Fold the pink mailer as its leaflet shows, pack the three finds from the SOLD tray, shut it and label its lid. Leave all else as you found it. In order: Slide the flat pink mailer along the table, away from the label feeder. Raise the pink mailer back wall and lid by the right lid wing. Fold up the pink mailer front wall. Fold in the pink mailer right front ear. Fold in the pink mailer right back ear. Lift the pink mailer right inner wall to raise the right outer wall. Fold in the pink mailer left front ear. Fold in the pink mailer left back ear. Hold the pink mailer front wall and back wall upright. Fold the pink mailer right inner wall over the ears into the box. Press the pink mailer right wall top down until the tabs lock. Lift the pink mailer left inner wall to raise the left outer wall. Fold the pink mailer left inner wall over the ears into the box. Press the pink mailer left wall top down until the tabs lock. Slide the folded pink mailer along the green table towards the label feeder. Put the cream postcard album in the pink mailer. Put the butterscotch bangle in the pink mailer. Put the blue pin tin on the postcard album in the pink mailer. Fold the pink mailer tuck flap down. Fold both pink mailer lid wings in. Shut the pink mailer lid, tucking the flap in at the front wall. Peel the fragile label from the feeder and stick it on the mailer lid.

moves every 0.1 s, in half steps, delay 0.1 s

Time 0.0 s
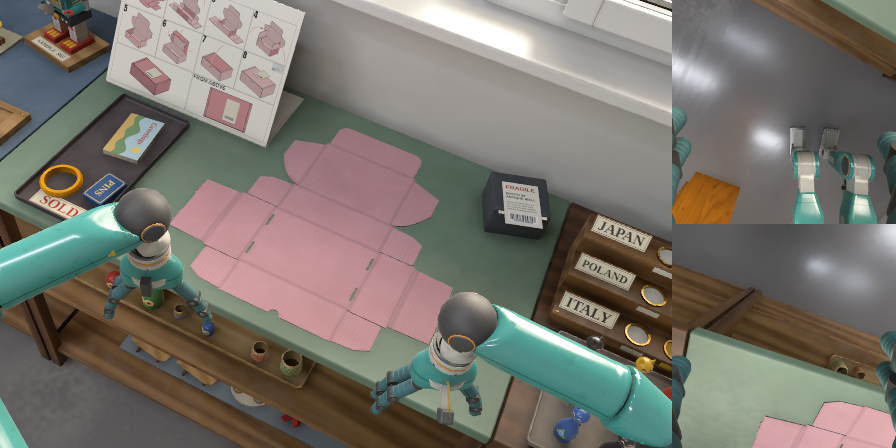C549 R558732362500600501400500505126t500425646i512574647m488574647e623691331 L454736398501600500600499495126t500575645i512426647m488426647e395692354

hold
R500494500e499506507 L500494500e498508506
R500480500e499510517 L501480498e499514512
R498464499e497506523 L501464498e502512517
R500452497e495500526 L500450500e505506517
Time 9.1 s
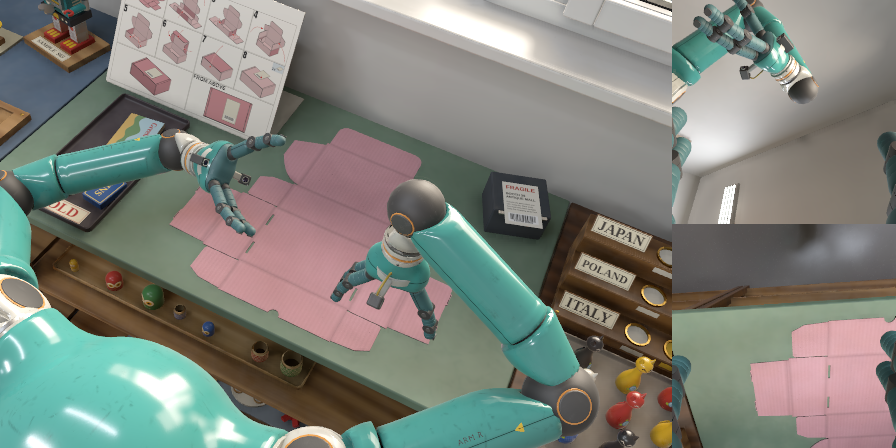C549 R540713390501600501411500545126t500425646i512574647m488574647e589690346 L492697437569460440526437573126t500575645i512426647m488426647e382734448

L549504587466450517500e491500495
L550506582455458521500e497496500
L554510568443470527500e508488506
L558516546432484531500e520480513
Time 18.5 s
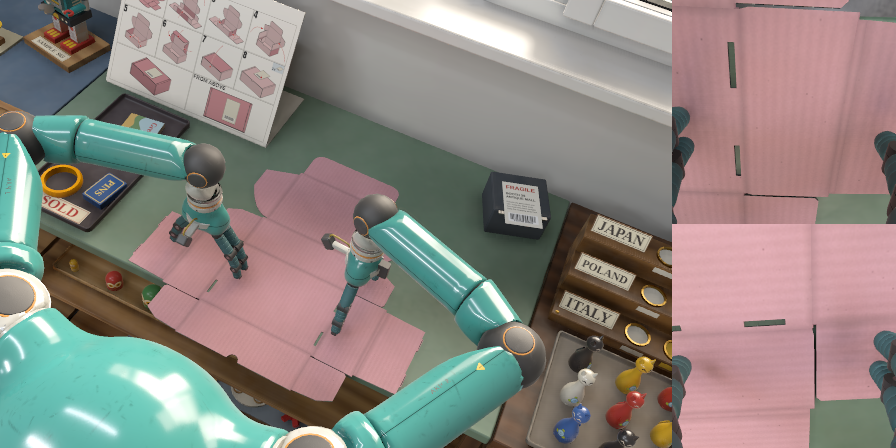C549 R538761428499600501552499585119t500430646i512566648m488566648e581703367 L469761450503600503411501546126t500573646i512428647m488429647e393705454

R533474539506558505500t500510500i500491499m500492499 L569494567524502486500i500498499m500497499
R535474540508560506500t500507500i500490499m500491499 L569496570525502484500t500501499
R533474539508560506500t500506500i500489500m500490500 L568494569525502481500e530502504
R533474539508558506500t500506500i500488500m500489500 L568494569525502481500e533500503
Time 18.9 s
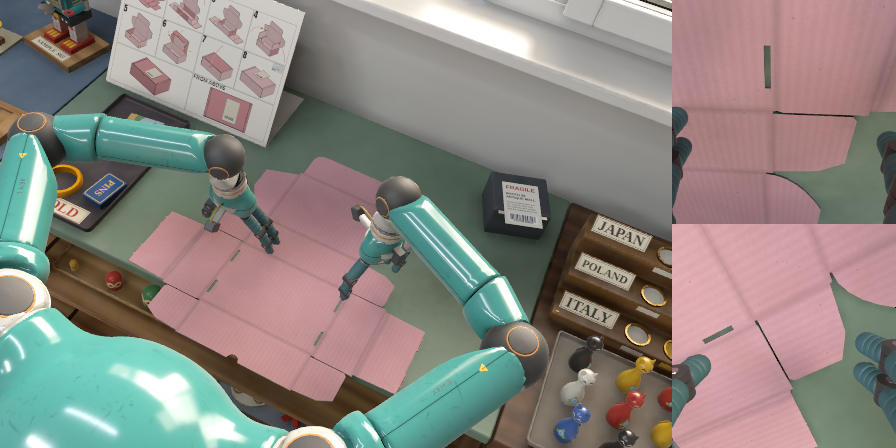C549 R545755437496600507584499555095t500441646i512553647m488554647e582701366 L485759465514597520412503547126t500575646i512426646m488426647e401706456

R533476539506558505500t500507500i500488496m500489499e497486500 L568494569526502483500
R534476537506558505500t500508500i500488492m500489495 L569496570525504484500
R533472539508558506500t500508499i500487485m500489489 L569494570526504483500
R531478538508558506500t500509498i500490487m500488485 L562500564524502483500
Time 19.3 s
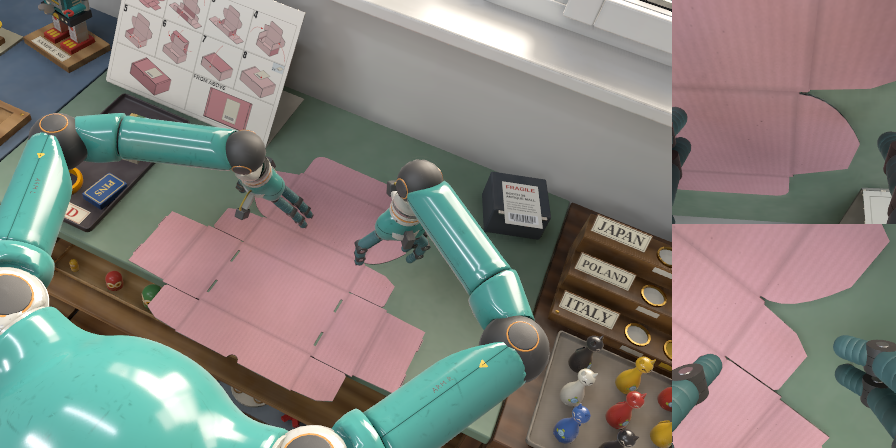C549 R553749445496599514599502514071t500450646i512536639m488539642e581699367 L500758481526589537413505550126t500575645i512426646m488426646e410707456

R531474538508560506500t500509494i500497493m500493490 L539498541516500490500
R531474538506560505500t500509491i500498497m500496494
R531474538506560505500t500510488 L502498501
R530476536506554505500t500511492i500498499m500499499e488486516
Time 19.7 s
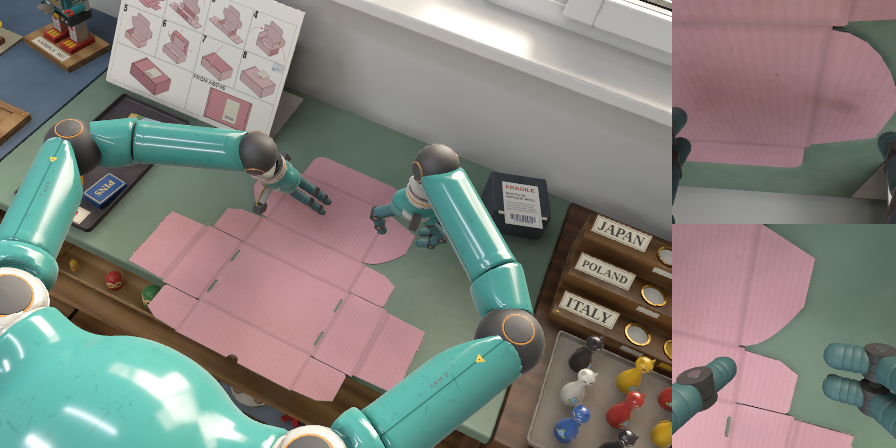C549 R560744453500598520595507469052t500462637i512531631m488531631e578697370 L505757486530585543414505550126t500575645i512426646m488426646e413709456

R518486522505534504500t500512499i500492498m500493497
R505496507t500498501i500500501m500500499
Rt500499497i500501501
Rt500496497i500504501m500503501
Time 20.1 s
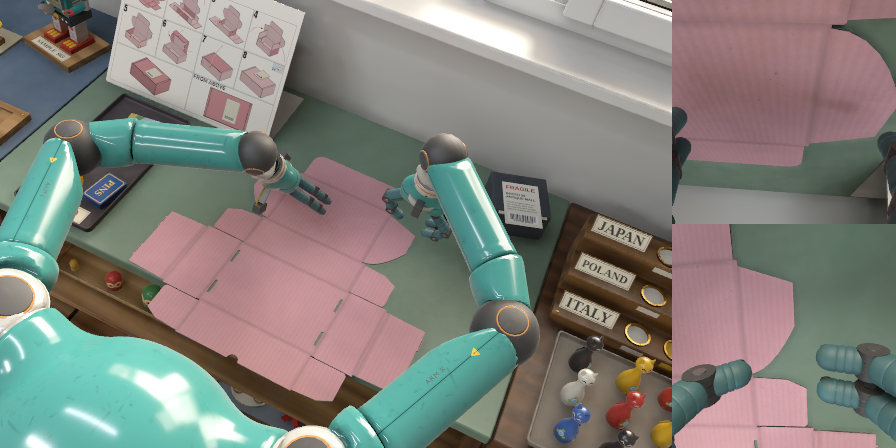C549 R562742456501597522589509455042t500469635i512528630m488529630e577696371 L505757486530585543414505550126t500575645i512426646m488426646e413709456

Rt500500497 L500502500
Rt500500498
hold
L500502500
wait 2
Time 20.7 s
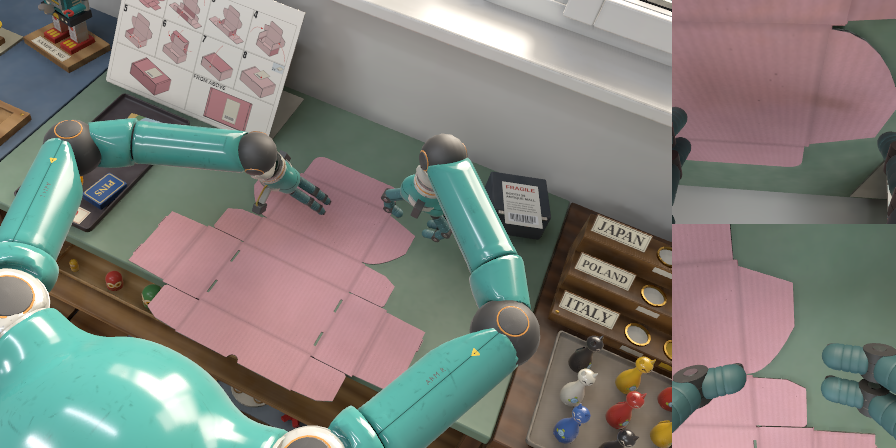C549 R562742456501597522589509455046t500468630i512531631m488531631e577696371 L505758486530585543414505550126t500575645i512426646m488426646e413709456

hold
R502542520492500504500 L501526498500502500500
R503584538483500509500 L502548497
R502600545479500511500 L503546500500502500500
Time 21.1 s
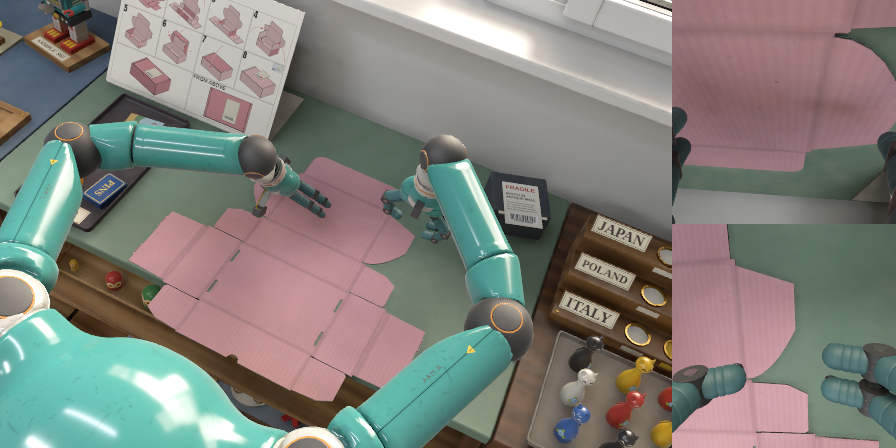C549 R563748459499598518589509455046t500468630i512531631m488531631e576697374 L505761486531585543414505551126t500575645i512426646m488426646e413710456

R505588542481498508500 L502526501
R502574530485498506500 L500518497
R501558518492500504500 L498524499
R501542511 L498528499t500498501
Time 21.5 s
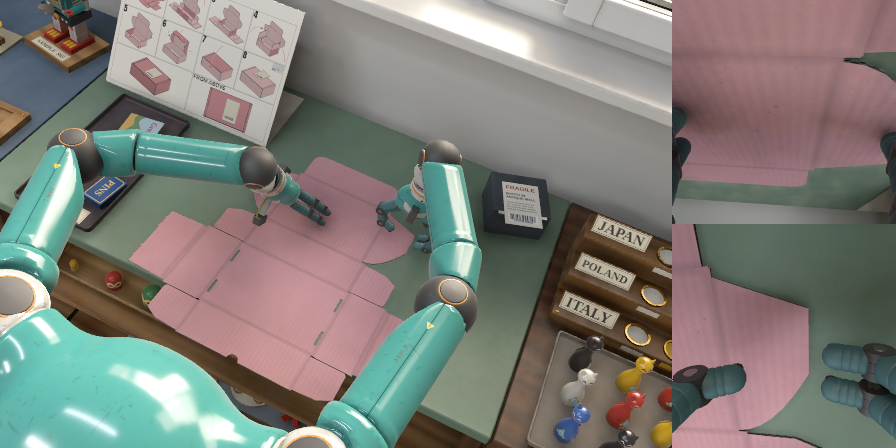C549 R563766466492600505589509455046t500468630i512531631m488531631e562708388 L506765486531584544414505552126t500577645i512426646m488426646e413713456

R501532508 Lt500497501
R497520508500500500500
R491510508 Lt500496502i500500501
R486510512
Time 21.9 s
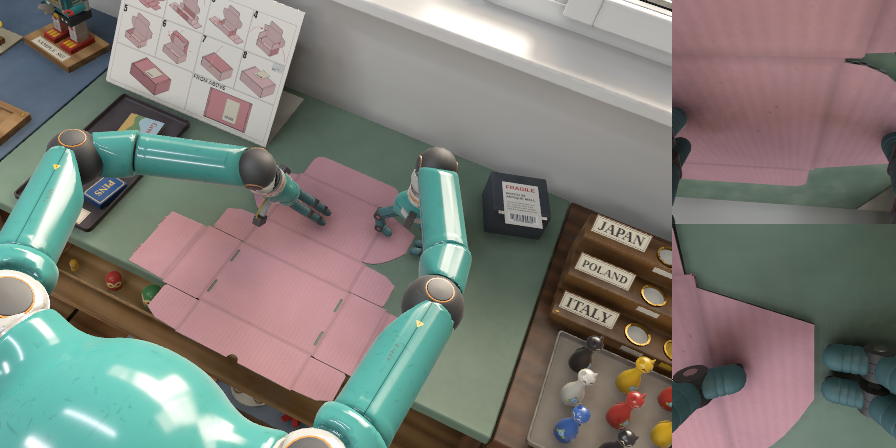C549 R563770467492600504589509455046t500468630i512531630m488531630e558711391 L506765486532584544414505552126t500577644i512426646m488426646e413714456

R483510512 Lt500495502
R485510509 Lt500495502
Rm500499501
Ri500498501 L498528499t500494503
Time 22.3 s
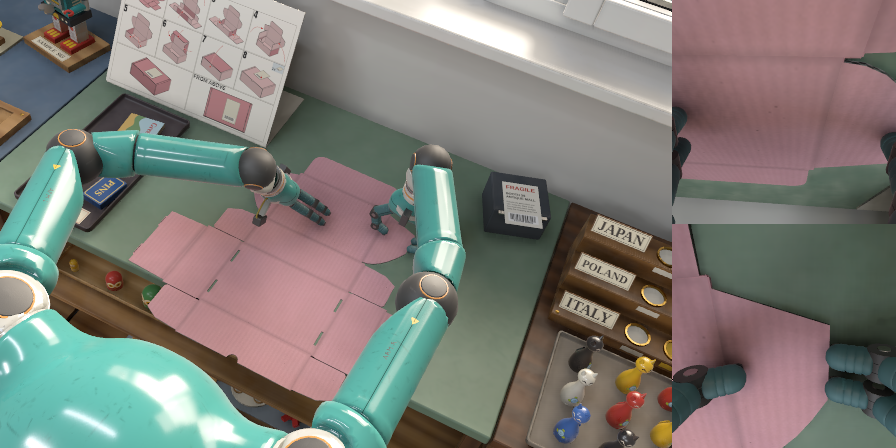C549 R561770468493600504589508454048t500468630i512533630m488533630e556711392 L506765486532584544415505552126t500577645i512426647m488426646e413714456

Ri500497501m500497501
hold
R491506505i500496502m500496502 Lt500494502
R489500507
R489494507i500495501m500495501 Lt500493502
R489488507500500503500i500494500m500494500
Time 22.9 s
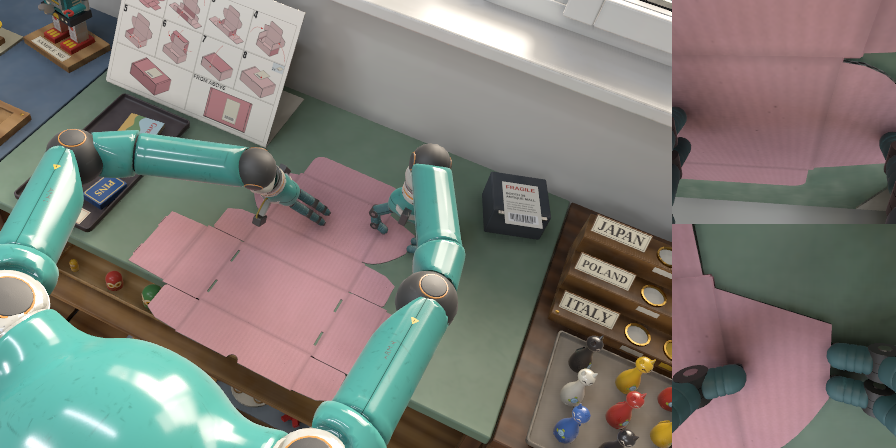C549 R561770468493600504589508454049t500468630i512534632m488534632e555711392 L506765486531584545414505552126t500576645i512426647m488426646e413714456

R488480509i500493499m500493499 Lt500493503i500501500
R485472509i500492498m500492498
R481470511i500491497m500491497 Lt500492503
R477472513m500490497 Li500501500
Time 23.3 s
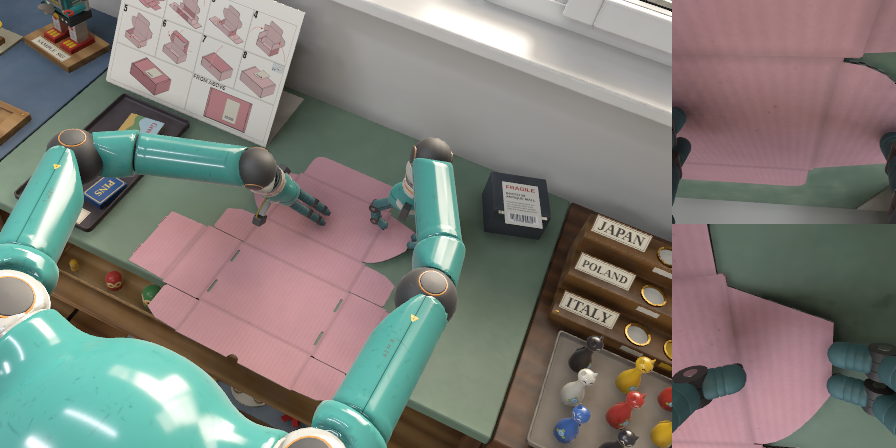C549 R560765469493600504588508454050t500468630i512535633m488535633e554708393 L506765486531584544414505551126t500577645i512426646m488426646e413714456

R473474515i500490496m500490496
R469476516t500499500i500493498m500492498 Lt500491503
R481486508505500504500t500503500i500498500m500498500e514486488
R499498492513500506500i500500501m500499501
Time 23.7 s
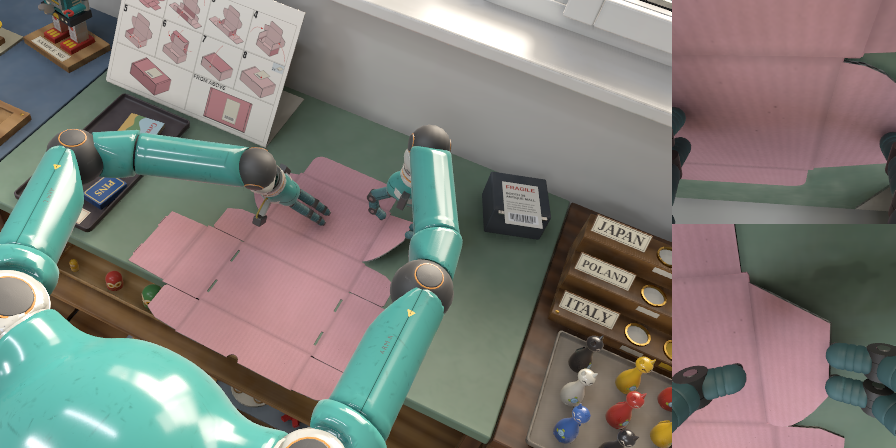C549 R558759470493600504588508454049t500468630i512533631m488534631e552706394 L506765486531584545414504551126t500576645i512425646m488426646e413714456

R519508476518502506500m500499501 Lt500491504i500502501
R526518470522504507500t500505500 Lt500491504
R522534469525504510500t500506500
R507544475521502509500 Li500503501
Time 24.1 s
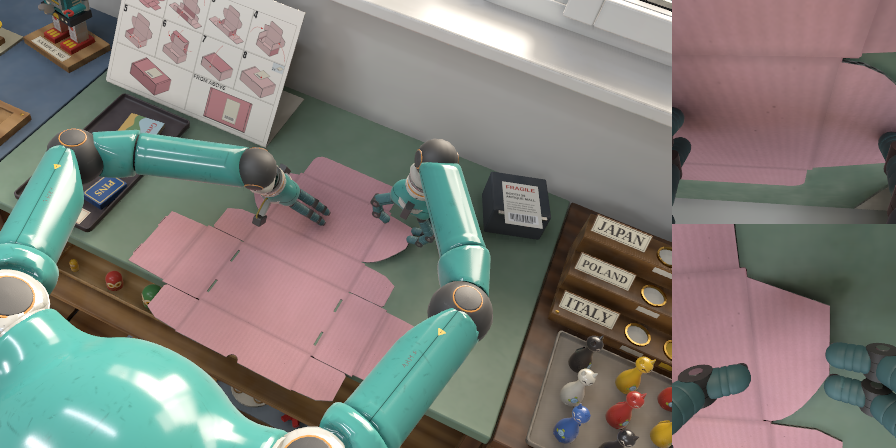C549 R560761465489598519587519455044t500472630i512533632m488533632e573708378 L506765486531584545414504551126t500576645i512425646m488426646e413714456

R490538487t500504500 Lt500491503
R477526497 Li500504502
R473514502500500500500 Lt500490503
R475500503498500503500t500497500i500499500m500499500
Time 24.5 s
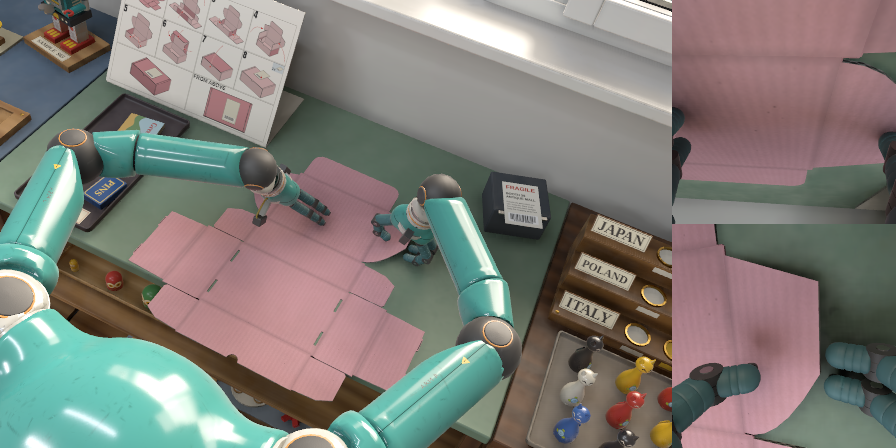C549 R558768463487596526586524456039t500477630i512533632m488533632e576711374 L506765486531584545414504551126t500576645i512425646m488426646e413714456

R476488504493498509500t500500498i500495499m500496499
R477482507490496513500t500505497i500491498m500492498 Li500505502
R475486506490496513500t500509495i500489496m500490497
R478496503491496511500t500507497i500491497
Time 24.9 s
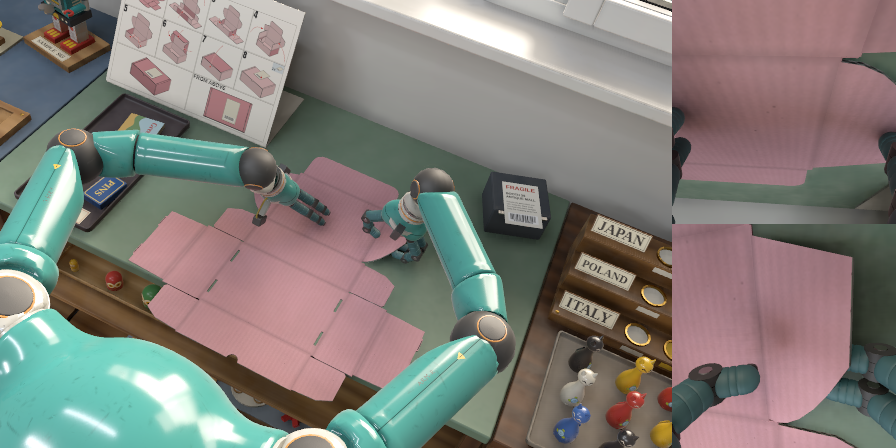C549 R553766463481596522586527456036t500478628i512531632m488530631e574711377 L506765486531584545414504551126t500576645i512425646m488426646e413714456

R486504502491496508500t500506498i500492496m500493496 Li500506502
R490510500492496507500t500504499i500493497m500494497 Lt500489504
R492510501495498506500t500504500i500494498m500494498
R494508501t500504500i500494499m500494499 Li500506503
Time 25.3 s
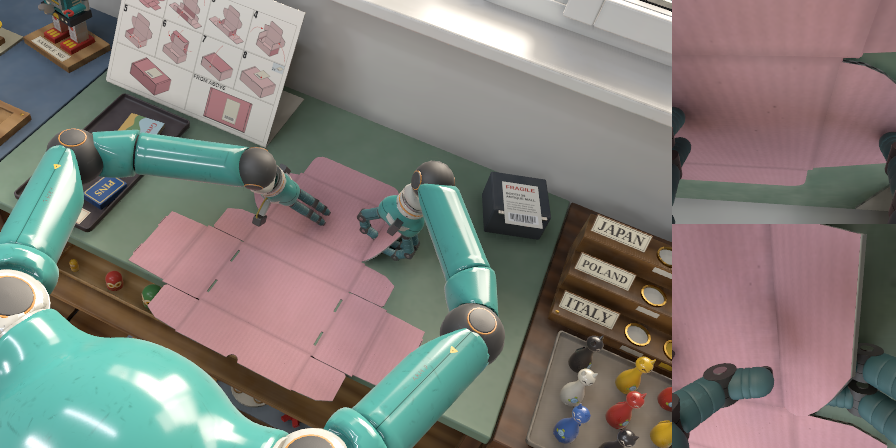C549 R549766463474595516585530456020t500486625i512523628m488523628e571712380 L506765486531584545414504551126t500576645i512425646m488426646e413714456

Rt500504500i500494499m500494499
R498500503t500504499i500494499m500494499
Rt500504499i500494499m500494499 Li500507502
Rt500504499i500494499m500494499 Lt500488504i500507502
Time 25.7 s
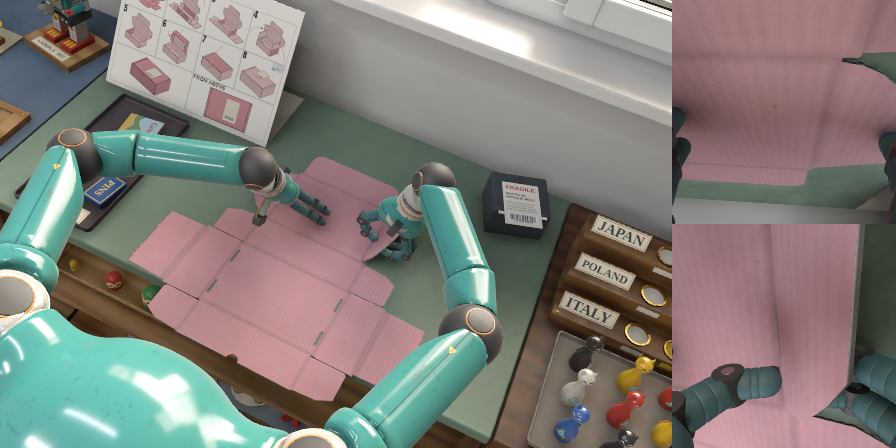C549 R549767462473595515584531456011t500490625i512519628m488519628e571713380 L506765486531584545414504551126t500576645i512425647m488426646e413714456

Rt500504499i500494499m500494499
Rt500503500i500494499m500494499
Rt500503500i500494499m500494499
Rt500503500i500494499m500494499 Li500508503
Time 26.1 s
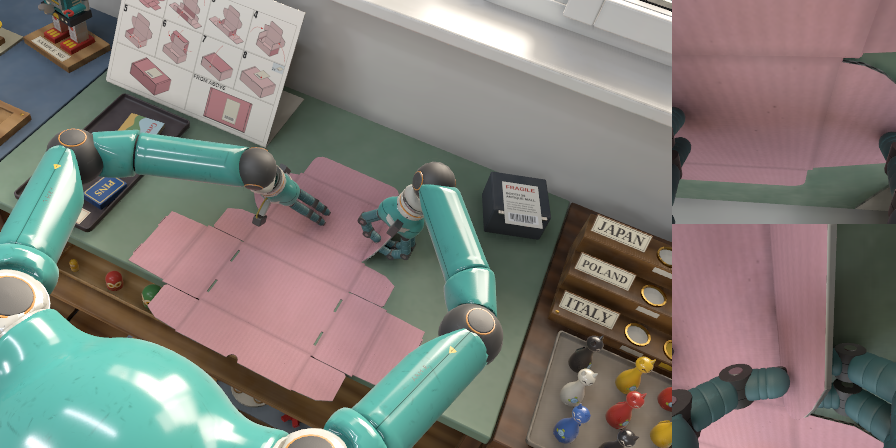C549 R549766462473595515584531456002t500495624i512514627m488514627e571713380 L506765486531584545414504551126t500576645i512425646m488426646e413714456

Rt500504499m500494499
Ri500494498 Lt500487504
Rt500505498m500493498
Ri500493498 L498514499t500487505
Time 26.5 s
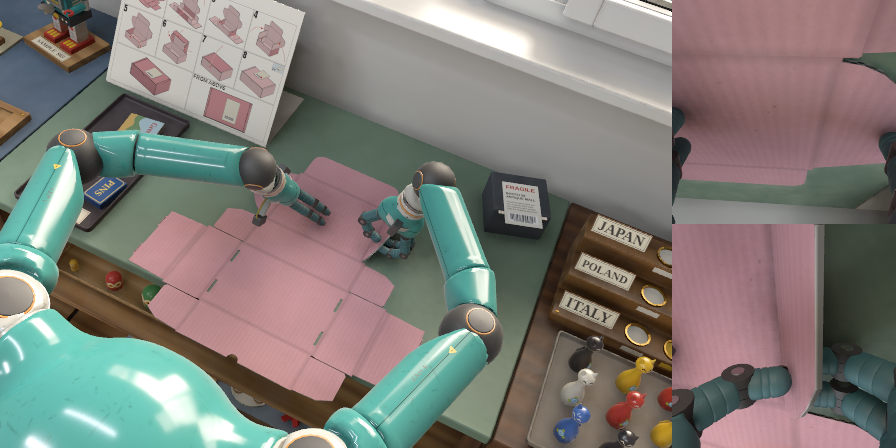C549 R549766462473595515584531456000t500496625i512513628m488513628e571712380 L506765486531584545414504551126t500576645i512425646m488426646e413714456

L500492497i500509504
Rt500506498 L490478477494504501500e486480502
Rt500506497i500493497m500493497 L472480439494510501500i500502501e463478501
Rm500492496 L454486410493512502500t500507497i500495498
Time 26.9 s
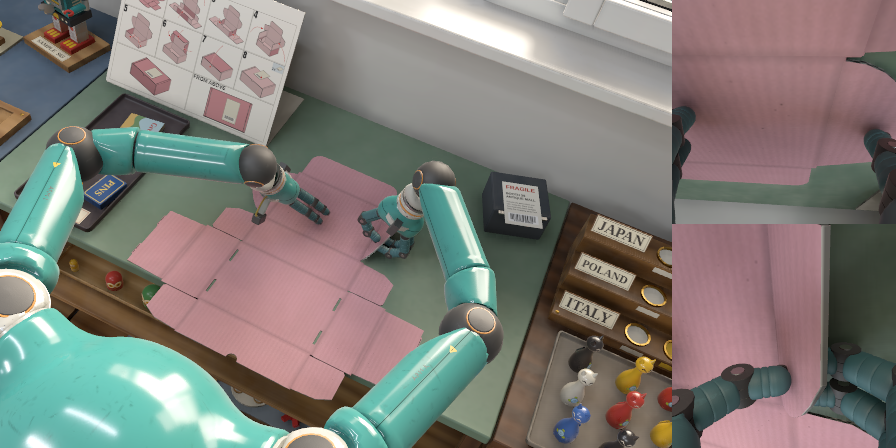C549 R549766463472595515584531456001t500495626i512513629m488513630e571712380 L504762482531585542415505553118t500564650i512433649m488426646e410710456

L450492402493512502500t500510496i500494497
L452494403493512505500t500510496i500495498
L452494403493514505500
L450494402493514505500e471484495
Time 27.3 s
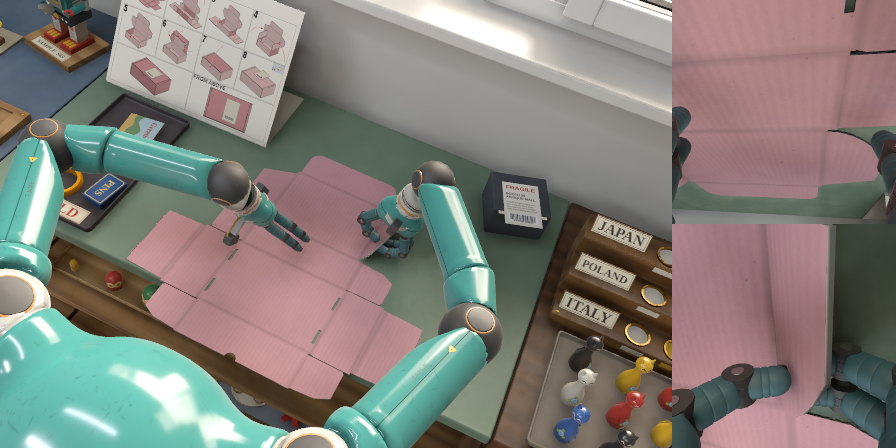C549 R549766463472595515584531456001t500495626i512513629m488513630e571712380 L493761461532588535421505561126t500573646i512427647m488426646e400709456

L450494402493514505500e472482496
L452494403493514505500
L452494403492514507500
L461502423495510506500
